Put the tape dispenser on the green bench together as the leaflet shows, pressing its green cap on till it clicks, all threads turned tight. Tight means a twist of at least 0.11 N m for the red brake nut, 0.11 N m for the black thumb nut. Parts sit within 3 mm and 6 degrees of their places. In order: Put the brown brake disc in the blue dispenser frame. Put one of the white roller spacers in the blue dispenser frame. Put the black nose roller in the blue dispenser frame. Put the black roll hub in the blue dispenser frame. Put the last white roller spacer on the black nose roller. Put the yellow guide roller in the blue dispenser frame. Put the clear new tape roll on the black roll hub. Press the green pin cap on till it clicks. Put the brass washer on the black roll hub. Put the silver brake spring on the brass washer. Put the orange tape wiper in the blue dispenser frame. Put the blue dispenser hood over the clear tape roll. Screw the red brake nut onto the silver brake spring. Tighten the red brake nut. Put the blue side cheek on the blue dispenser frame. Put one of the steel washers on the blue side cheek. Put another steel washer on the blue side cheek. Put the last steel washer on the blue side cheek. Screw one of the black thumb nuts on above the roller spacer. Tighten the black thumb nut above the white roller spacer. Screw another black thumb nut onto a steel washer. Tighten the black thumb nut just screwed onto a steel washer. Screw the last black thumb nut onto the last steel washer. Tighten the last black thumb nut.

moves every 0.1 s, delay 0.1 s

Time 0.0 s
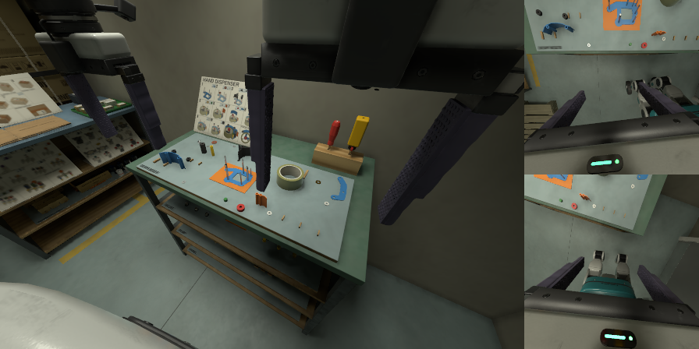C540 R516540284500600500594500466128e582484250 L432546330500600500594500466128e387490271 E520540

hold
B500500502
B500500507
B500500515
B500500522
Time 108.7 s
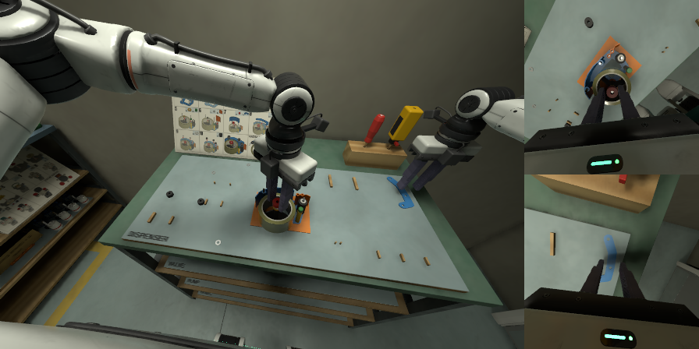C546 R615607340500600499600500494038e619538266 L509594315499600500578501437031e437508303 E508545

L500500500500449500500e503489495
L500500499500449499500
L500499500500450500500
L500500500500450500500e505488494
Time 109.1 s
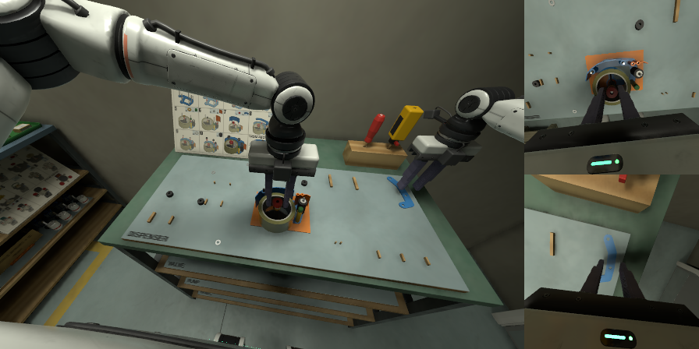C546 R615607340500600499600500494038e619538266 L509594315500600500599500510031e439504301 E508545

L500500500500450500500
L500500500500450500500e506487493
L500500500500452499483
L500499500500468499500
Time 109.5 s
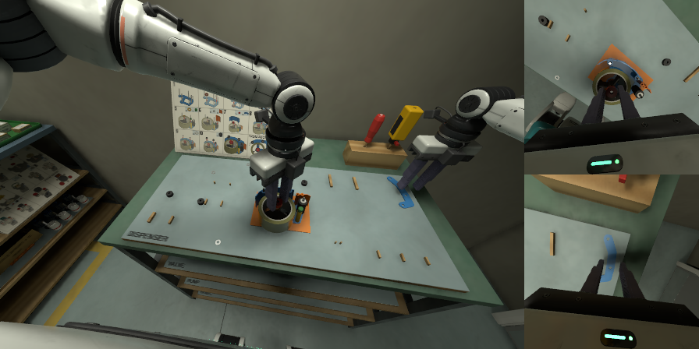C546 R615606340500600499600500494038e619538266 L509594315500600500565500576031e442498298 E508545

L500500500500485500500
hold
L501500500
hold
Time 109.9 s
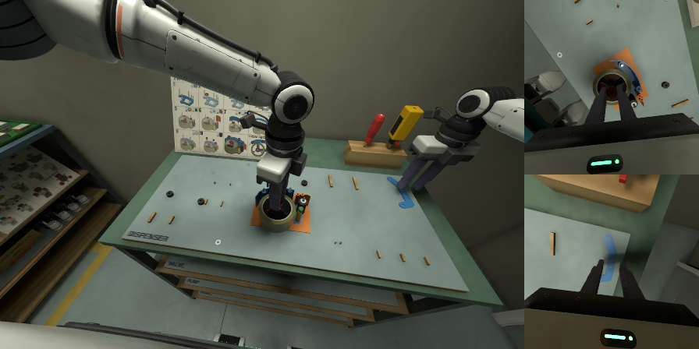C546 R615606340500600499600500494038e619538266 L509594315500600500546500589024e442497298 E508545

hold
hold
R500500500
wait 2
L501500500500521500500e498504503
L501500500500543500500
L500500500500550500500e494512507
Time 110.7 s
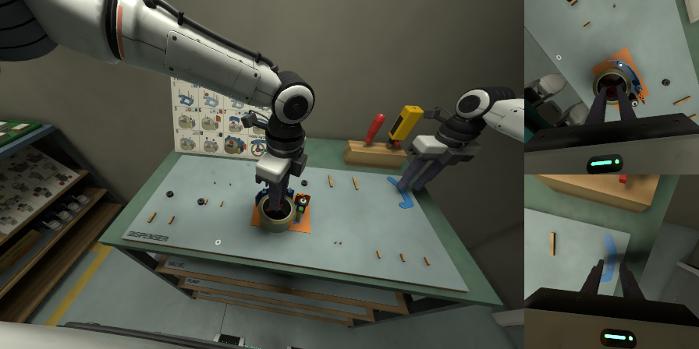C546 R615607340500600499600500494038e619538266 L509594315500600500565500576023e441500299 E508545

L500500500499551500500
L500500500500551500500e495512506
L500500500500550500500
L500500500500550500500e496511505
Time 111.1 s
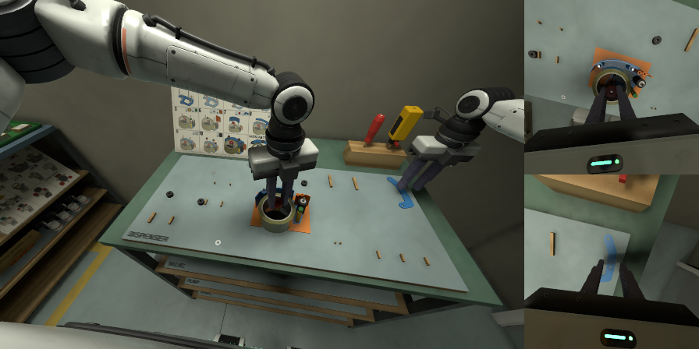C546 R615607340500600499600500494038e619538266 L509594315500600500600500509023e438505302 E508545

L500500500500550500500
L500500501500551500500e497510504
L500500501500551500500
L500500501500550500500
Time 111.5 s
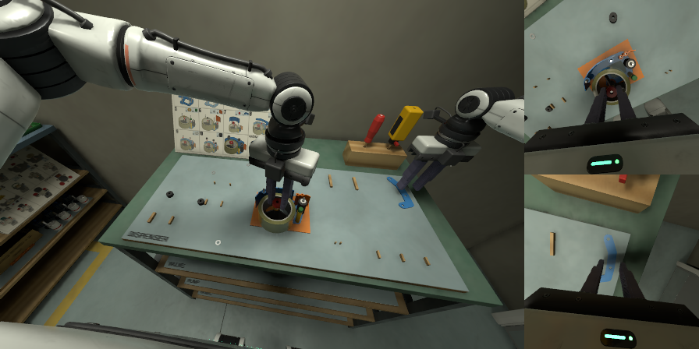C546 R615607340500600499600500494038e619538266 L509594315500600500583500444023e437509303 E508545

L500501500500550500500e498509503
L500501500501551500500
L500501501501551500500e498507502
L500500501500550500500
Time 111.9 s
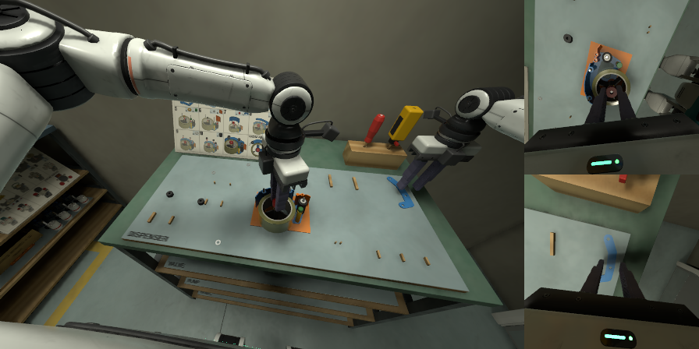C546 R615607340500600499600500494038e619538266 L509594315500600500511500401023e436514305 E508545

L500500501500550500500
L500501501500551500500e499506502
L500501501501551500500
L500501501501550500500
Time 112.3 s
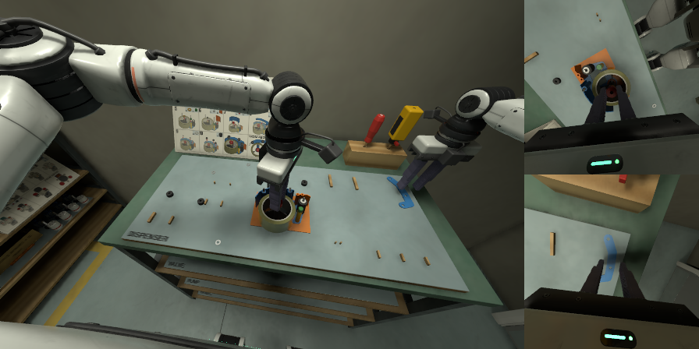C546 R615607340500600500600500494038e619538266 L509595315500600500438500422023e435517306 E508545

L500501501500550500500e497506501
L500501501500550500500
L500501501500551500500
L500501501500551500500e498505501
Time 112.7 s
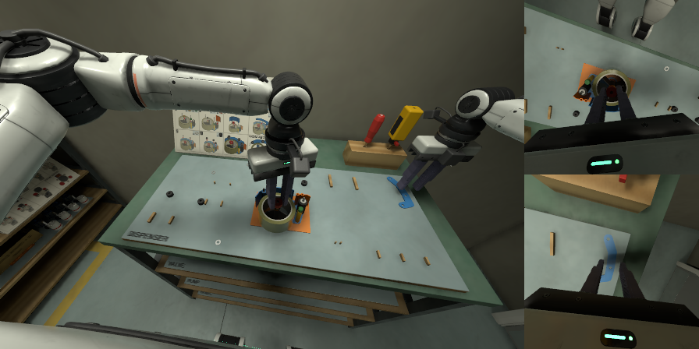C546 R615607340500600499600500494038e619538266 L509594315500600500401500487023e434521307 E508545

L500501501500550500500
L500501501500550500500
L500501501500551499500e499505501
L500501501500551499500
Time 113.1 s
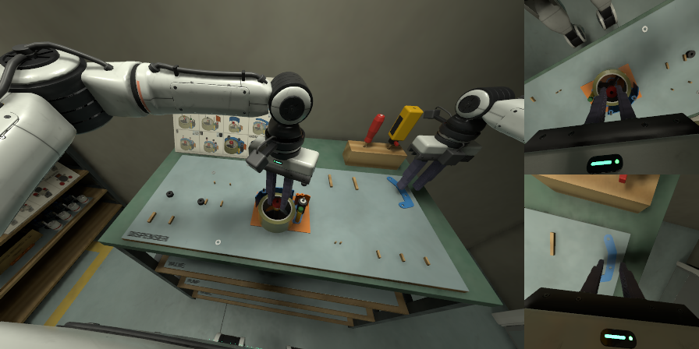C546 R615607340500600500600500494038e619538266 L509594315500600500420500560023e434523307 E508545

L500501501500547500510
L500501501500532500508
hold
L500501501500483500500e499495499
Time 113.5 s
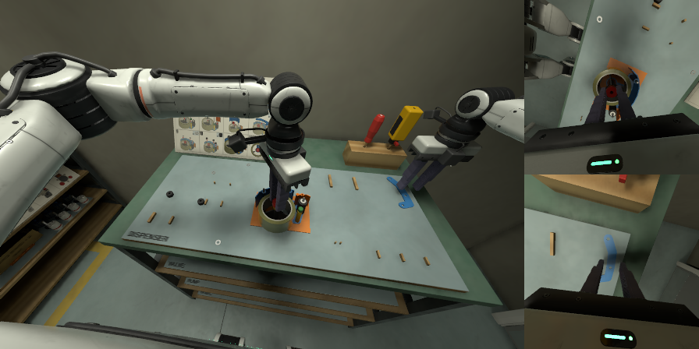C546 R615607340500600499600500494038e619538266 L509594315500600499464500593023e434525308 E508545

L501500499500460500500
L501499499500451500500
L500500500500449500500e500494499
L500500500500449500500
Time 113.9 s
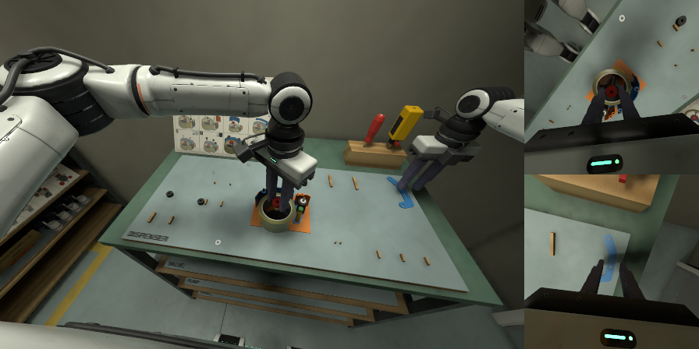C546 R615607340500600499600500494038e619538266 L509594315500600500426500567031e434523307 E508545

L500500499500450500500
L500500499500450500500e500492498
L500500500500449500500
L500500500500449500500
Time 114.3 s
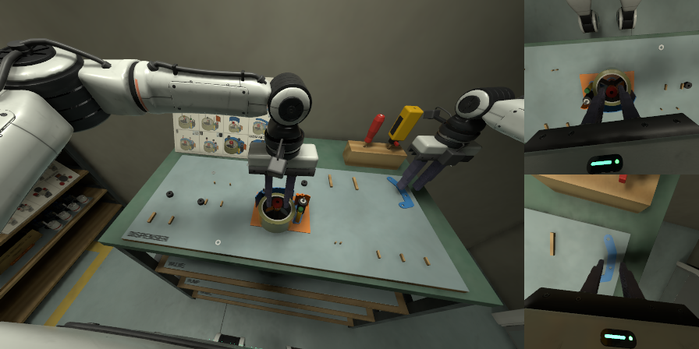C546 R615607340500600499600500494038e619538266 L509594315500600500401500486031e434519306 E508545

L500500500500450500500e503494499
L500500500500450500500
L500500500500449500500e502491498
L500500500500449500500
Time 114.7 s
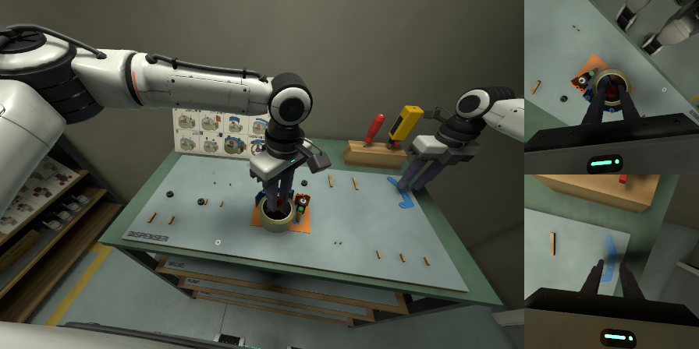C546 R615607340500600499600500494038e619538266 L509595315500600500432501427031e435518306 E508545

L500499500500450500500
L499500500500450500500e503493498
L500500501500449500500
L501500500500449500500e504490497
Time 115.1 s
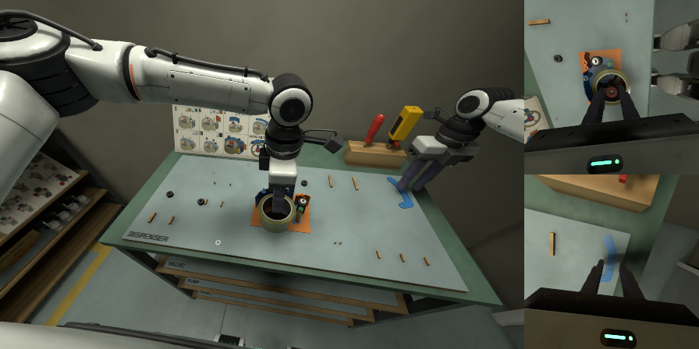C546 R615607340500600499600500494038e619538266 L509595315500600501512501401031e436513305 E508545

L500500500499450500500
L500500500500450500500e503490496
L499500500500449500500
L500499499500449500500e503489496
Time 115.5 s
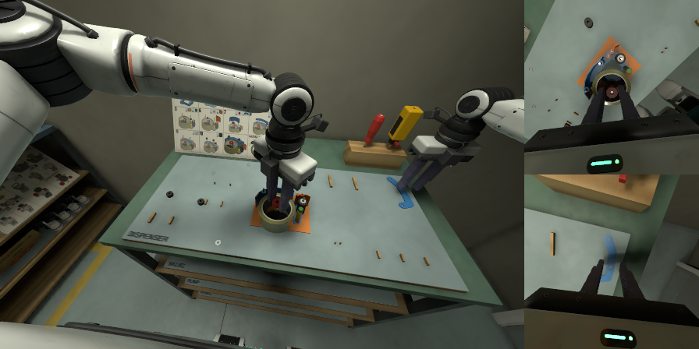C546 R615607340500600499600500494038e619538266 L509595315499600500578501438031e437509303 E508545

L500500500500450500500
L500500500500450500500e504489495
L500500500500450499500
L501500500500450499500e504488494
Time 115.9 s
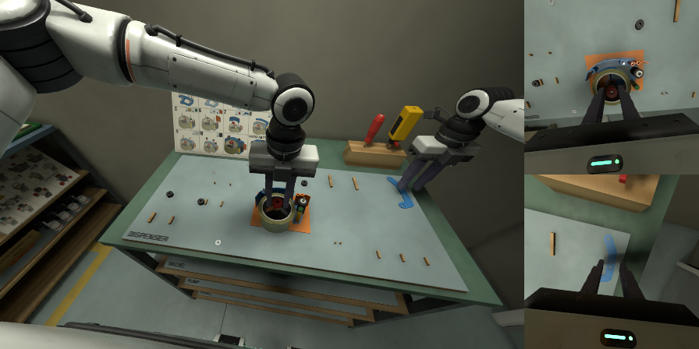C546 R615607340500600499600500494038e619538265 L509594315499600500599501510031e439504301 E508545

L500500500500449500500
L500500500500449500500
L500500500500453500483e505488494
L500500500500468500500
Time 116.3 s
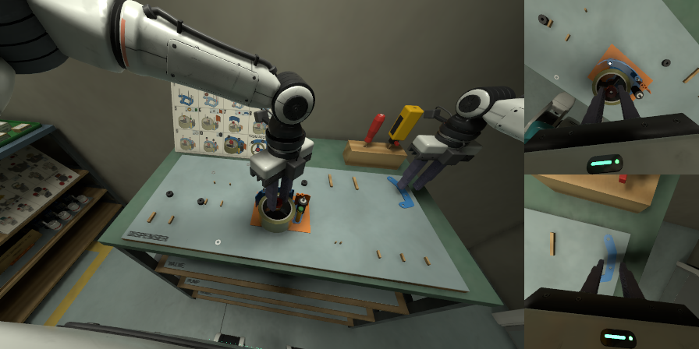C546 R615606340500600499600500494038e619538266 L509595315500600500564500577031e441499299 E508545

L500499500500485500500
L500500500
L500500500500499500500
hold
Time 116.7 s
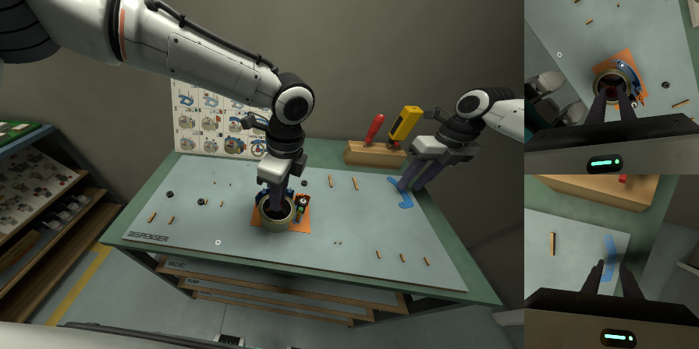C546 R615607340500600499600500494038e619538266 L509595315500600500546500589023e442498298 E508545

hold
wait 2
L500500500500522500500
L500500500500543500500e494510506
L500500500500550500500
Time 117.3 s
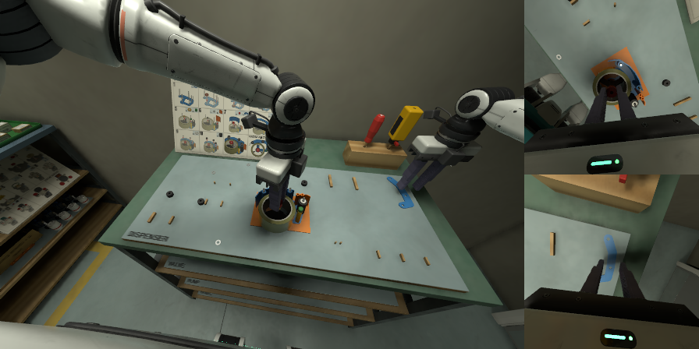C546 R615607340500600499600500494038e619538266 L509595315499600500565500576023e441500299 E508545

L500500500500550500500e494512506
L500500500499550500500
L500500500500551500500e496511505
L500500500500551500500
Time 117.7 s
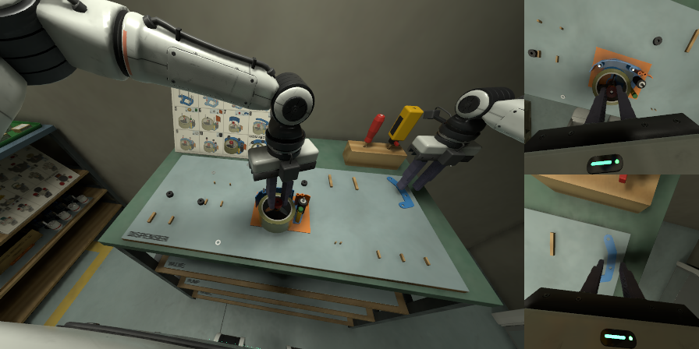C546 R615607340500600499600500494038e619538266 L509595315499600500598501519023e439505302 E508545

L500500500500550500500e497510504
L500500500500550500500
L500501500500551500500e497510504
L500501501500551500500
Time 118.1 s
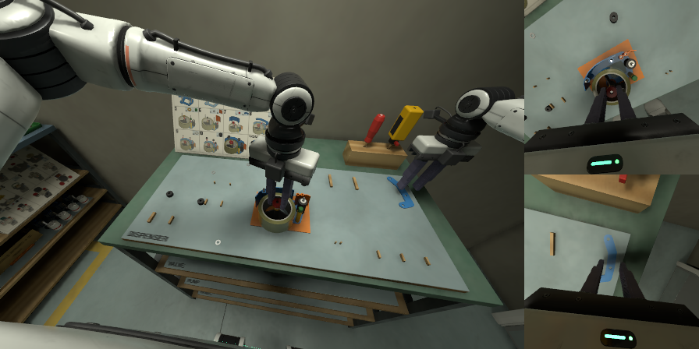C546 R615607340500600499600500494038e619538266 L509594315500600500584500445023e437509303 E508545

L500501501500550500500
L500501501500550500500e499507502
L500501501500550500500
L500501501500551500500
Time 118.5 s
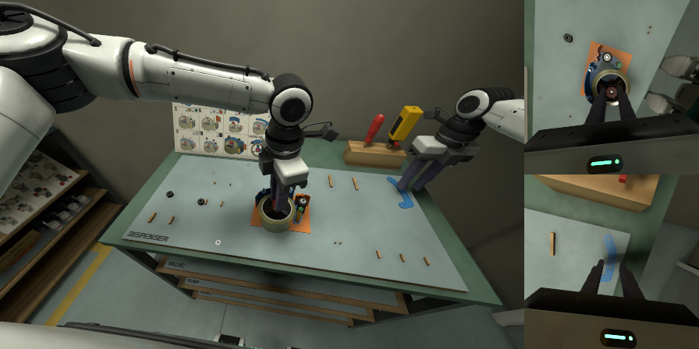C546 R615607340500600499600500494038e619538266 L509595315500600500512500401023e436514305 E508545

L500501501500551500500e498507502
L500501501500550500500
L500501501501550500500
L500501501501551500500e499508502
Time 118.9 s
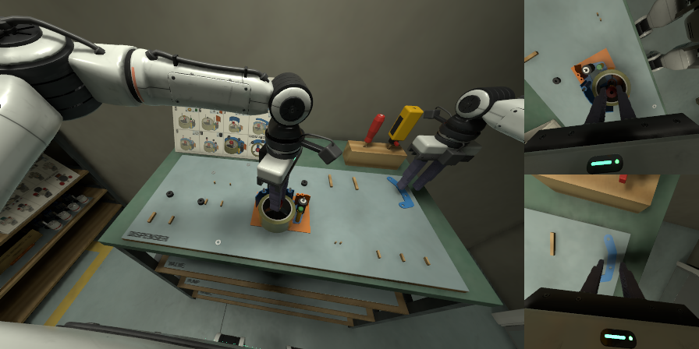C546 R615607340500600500600500494038e619538266 L509595315500600500439500421023e435518306 E508545

L500501501500551500500
L500501501500550500500e499505501
L500501501500550500500
L500501501501551500500
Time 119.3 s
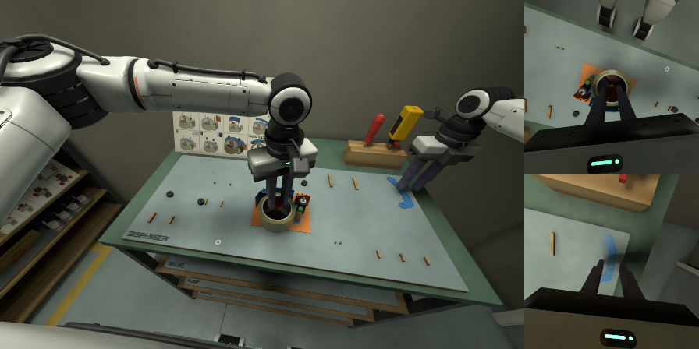C546 R615607340500600499600500494038e619538266 L509595315500600500401500486023e434521307 E508545

L500501501501551500500e499505501
L500501501500550500500
L500501501500550500500
L500501501500551500500e501505501
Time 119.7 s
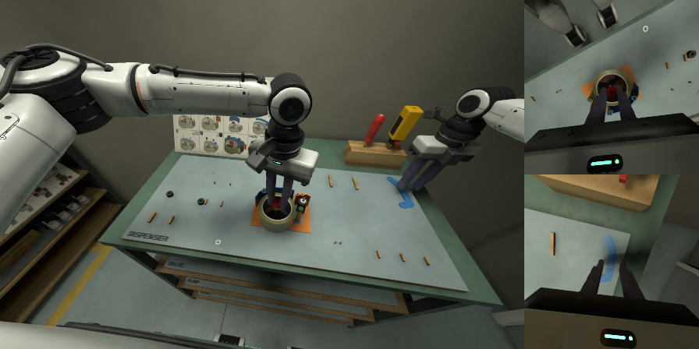C546 R615606340500600500600500494038e619538266 L509595315500600500420500559023e434524307 E508545

L500501501500548500510
L500501501500532500508
L500501501500511500500
L500501501500483500500e500494499
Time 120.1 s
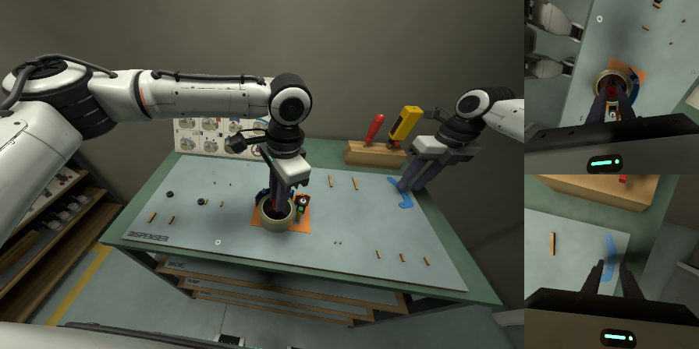C546 R615607340500600499600500494038e619538266 L509595315500600499465501594024e434525308 E508545

L500500500500460500500
L501499499500451500500
L501500499501450500500
L500500500501449500500e501494499
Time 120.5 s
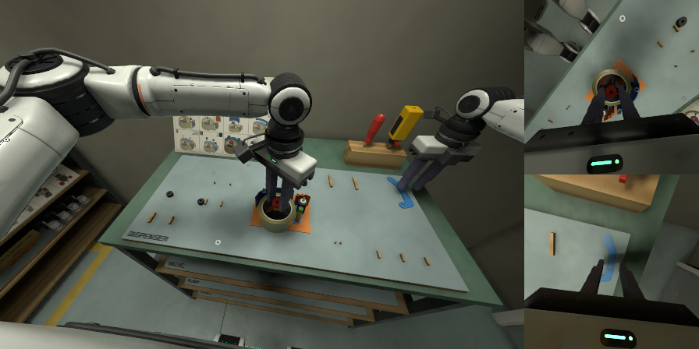C546 R615607340500600499600500494038e619538266 L509595315500600500419500559031e434523307 E508545

L500500500500449500500
L500500500500450500500e499491498
L500500500500450500500
L500500500500449500500
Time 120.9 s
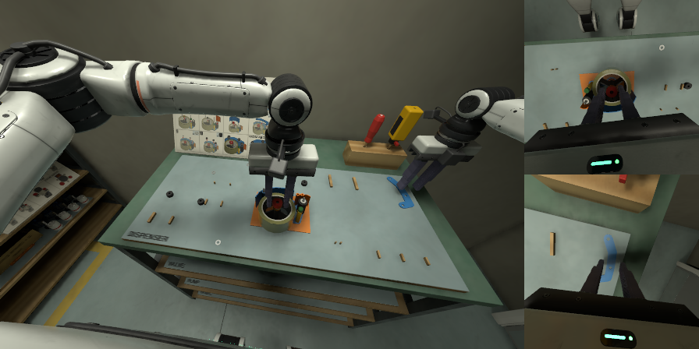C546 R615607340500600499600500494038e619538265 L509595315500600500401500485031e435520306 E508545

L500500500500449500500e501492498
L500500500500449500500
L500500500500450500500
L500500500500450500500e501492498
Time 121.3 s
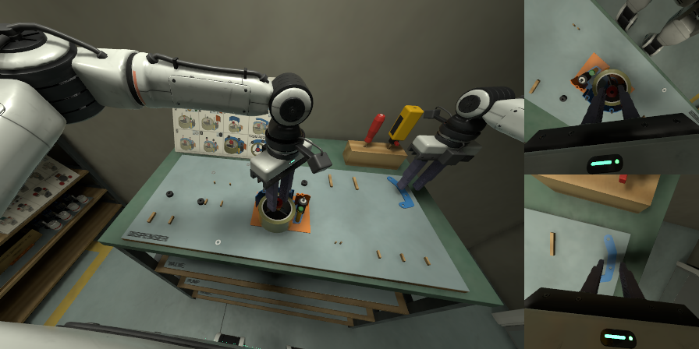C546 R615606340500600499600500494038e619538266 L509595315500600500440500420031e435517306 E508545

L500500500500449500500
L500500499500449500500
L500500500500450500500e502491497
L500499500500450500500
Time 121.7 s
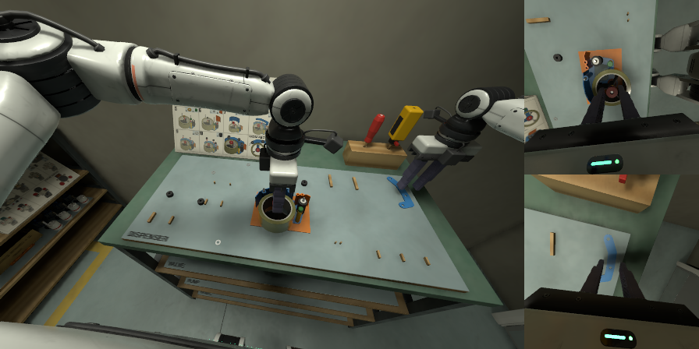C546 R615607340500600499600500494038e619538266 L509595315500600500513501401031e436513305 E508545

L500500500500449500500
L500500500500449500500e502491497
L499500500500450500500
L500500500500450500500e502489496
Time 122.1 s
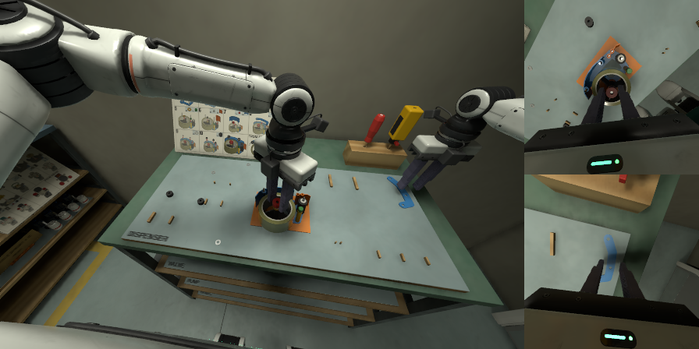C546 R615606340500600499600500494038e619538266 L509595315499600500573501431031e437510304 E508545

L500500500500449499500
L500499500500449500500e503489496
L500500499500450500500
L501500500500450500500e505488494
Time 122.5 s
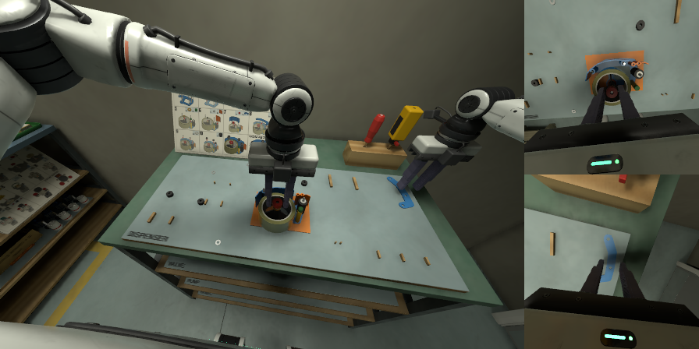C546 R615607340500600499600500494038e619538266 L509595315499600500599501512031e439505302 E508545

L500500500500450500500
L500500500500449499500
L500500500500452499483e504488494
L500500500500468500500
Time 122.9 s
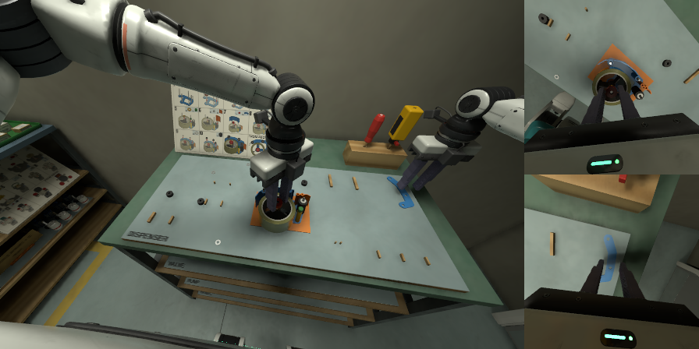C546 R615606340500600499600500494038e619538266 L509595315500600500570500571031e440501300 E508545

L500500500500486500500
L500500500500495500500
hold
hold
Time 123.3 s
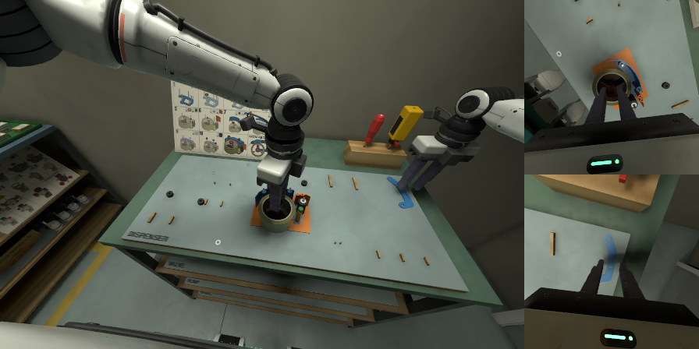C546 R615607340500600499600500494038e619538266 L509595315500600500544500590023e442499298 E508545

hold
hold
L500500500500522500500
L500500500500544500500e495510506
L500500501500550500500
